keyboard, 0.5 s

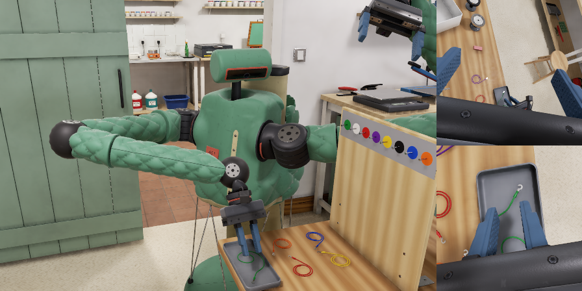R 85 569 808, 22 83 -52, -93 1 -37, 26. L 367 54 809, -32 61 -73, -94 -33 13, 110. Camera 637, 0 33 94, 100 0 0

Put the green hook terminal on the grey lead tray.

R> a10 r72 w41 k12 q9 l6
